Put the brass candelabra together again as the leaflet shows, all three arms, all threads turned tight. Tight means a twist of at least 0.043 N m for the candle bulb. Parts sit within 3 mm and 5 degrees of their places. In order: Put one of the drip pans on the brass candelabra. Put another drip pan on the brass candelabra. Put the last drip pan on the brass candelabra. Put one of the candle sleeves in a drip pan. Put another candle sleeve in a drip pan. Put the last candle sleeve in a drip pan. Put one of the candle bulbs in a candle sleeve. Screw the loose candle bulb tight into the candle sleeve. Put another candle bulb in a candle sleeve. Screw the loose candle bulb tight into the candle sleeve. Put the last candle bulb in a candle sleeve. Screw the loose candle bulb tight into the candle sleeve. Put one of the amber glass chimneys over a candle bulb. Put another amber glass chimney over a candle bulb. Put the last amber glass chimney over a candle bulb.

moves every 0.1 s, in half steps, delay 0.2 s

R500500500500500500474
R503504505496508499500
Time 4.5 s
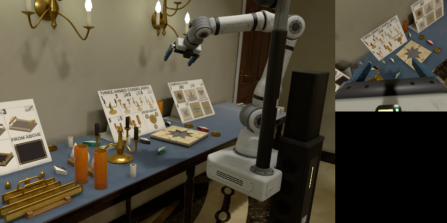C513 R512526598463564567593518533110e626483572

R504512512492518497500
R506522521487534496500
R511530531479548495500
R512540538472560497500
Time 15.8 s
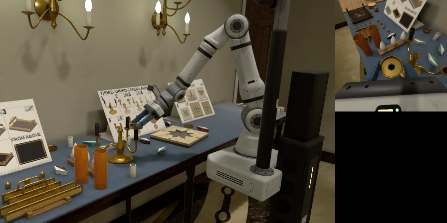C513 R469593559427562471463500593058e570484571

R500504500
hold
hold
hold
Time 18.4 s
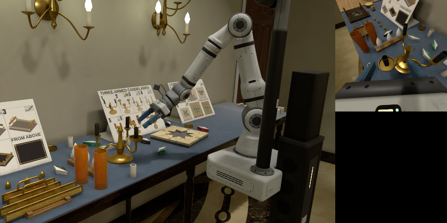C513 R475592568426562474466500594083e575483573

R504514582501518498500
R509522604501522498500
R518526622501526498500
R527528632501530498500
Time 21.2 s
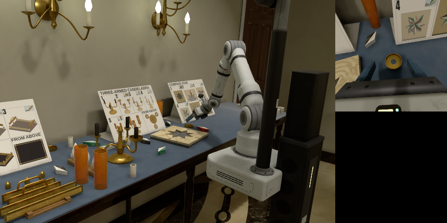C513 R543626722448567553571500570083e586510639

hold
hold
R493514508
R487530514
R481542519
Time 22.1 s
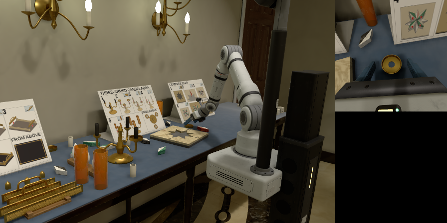C513 R540634726449567553572500570083e583517645

hold
hold
R500498500500500500482
hold
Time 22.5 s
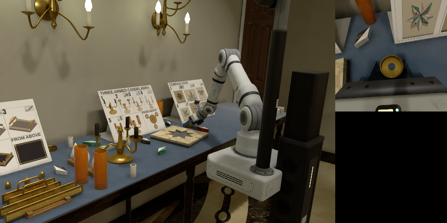C513 R538638728449567553572500570072e581520647

hold
R500500500
hold
R500500500502500501495
hold
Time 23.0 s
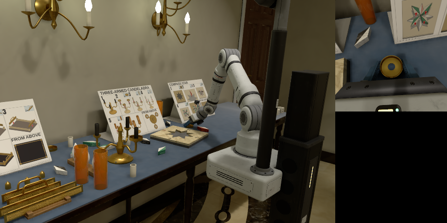C513 R538638728449567553572500570059e581520647

hold
R499482497
R494462494
R482452477500496500500
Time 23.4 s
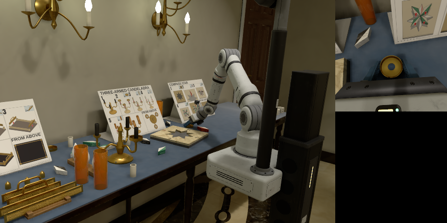C513 R538638728448567554572500570059e581520647

R471456456500492500500
R454458436500488500500
R440458416500486500500
R430458402497482501500
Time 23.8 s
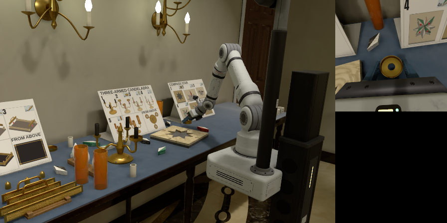C513 R535630723447567552570499571059e581514641

R424458394497478501500
R422456393500476500500
R421456391500476500500
R421458391500476500500
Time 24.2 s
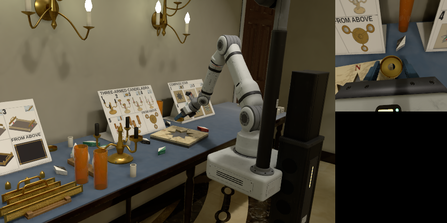C513 R519620701440567544559500581059e576504629

R421460391499474502500
R421458391499474502500
R421458391500474500500
R423458391500472500500
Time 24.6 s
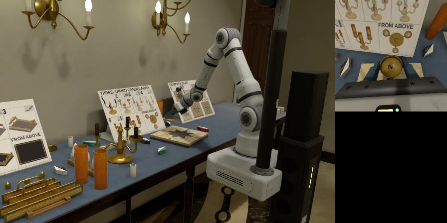C513 R502611678433567533544500590059e572496616

R423458390500472500500
R426458388499472502500
R427458386499472502500
R429458387498474499500
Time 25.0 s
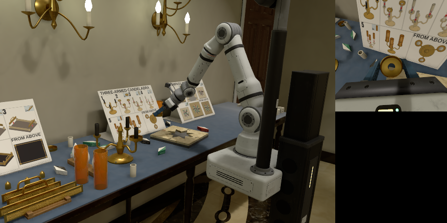C513 R486602655428567520526499597059e569491603

R429456385498474499500
R431456386499474502500
R432458388499476502500
R436464396500480500500
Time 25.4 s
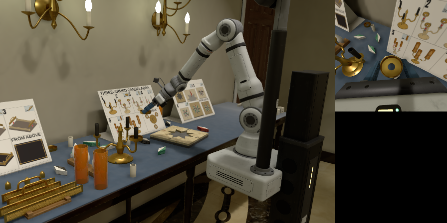C513 R471593630426567505507500600059e569488592

R442472404500482500500
R452486423499486502500
R464500444499490502500
R479514468500494500500
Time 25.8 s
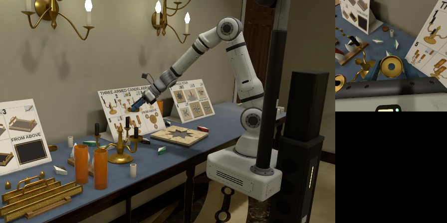C513 R458587609426567495493499600059e567487584

R491522484500496500500
R497516495
hold
hold
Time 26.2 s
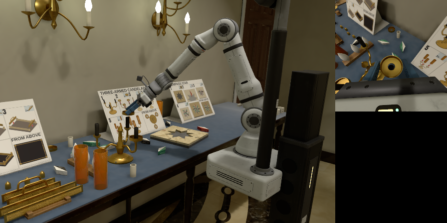C513 R454590603426567492489499599059e563488583

hold
R500500500
R500504500
R498508499
R496510499
R496508499
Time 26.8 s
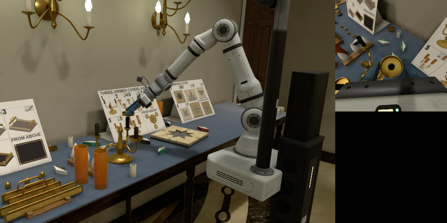C513 R454591603426567492489499599059e562488583

R498506499
R500506500
R500506500
R500506500
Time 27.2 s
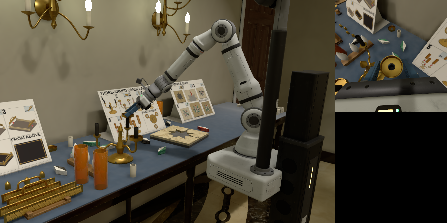C513 R453593603426567492489499599059e560489584

R502506501
R502506501
hold
hold
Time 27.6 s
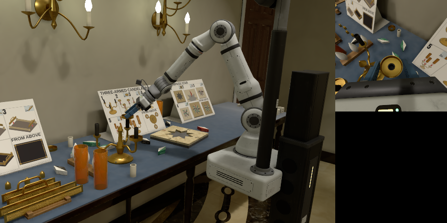C513 R453594603426567492489499599059e559490584

R501500498
hold
hold
R500514500
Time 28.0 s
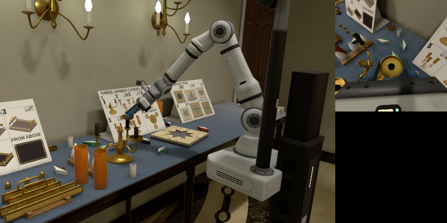C513 R454595603426567492489499599059e559490584

R500532500
R499544502
R500544500
R500538500
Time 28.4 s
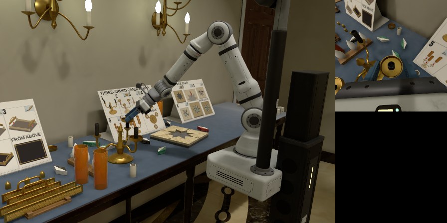C513 R453599603426567492489499599059e557491585

R500530500500500500519
R500516500
R503506499
hold
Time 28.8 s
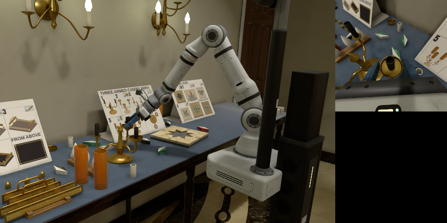C513 R453607603426567492489499599066e552494587

R500500500
hold
hold
hold
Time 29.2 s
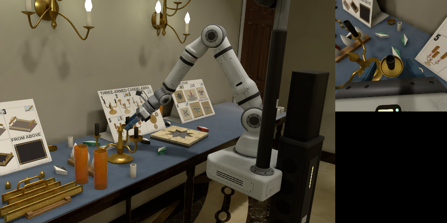C513 R453607603426567492489499599078e551495587

R512484502
R525466502500500500506
R532446498500498500500
R530436491
R515436480500494500500
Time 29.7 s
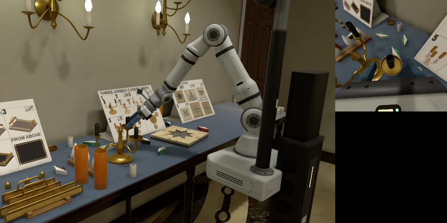C513 R456604603426567492489499599078e555492587

R498444468500492500500
R484458459500490500500
R478468448499488502500
R471478431499484502500
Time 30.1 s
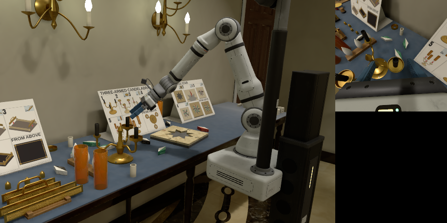C513 R459591599426567489485499599084e565487582

R466486414499482502500
R461492402499480502500
R459490395499478502500
R461492392497478501500
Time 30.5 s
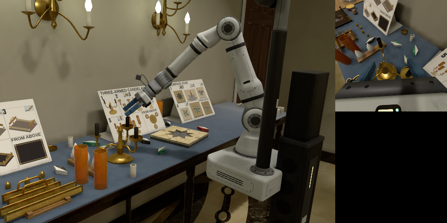C513 R453586585427566482475499597084e565487578

R463494392497480501500
R466494402499482502500
R471496416499484502500
R480496440497488501500
